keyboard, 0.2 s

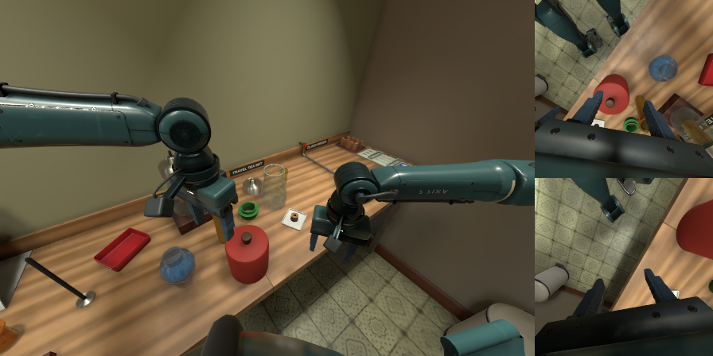R 153 402 251, 0 100 1, -95 -1 30, 70. L -110 293 238, 0 100 0, -87 0 50, 70. Base. Camera 1332, 0 59 81, 100 0 0

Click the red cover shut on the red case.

L> a14 r13 s12
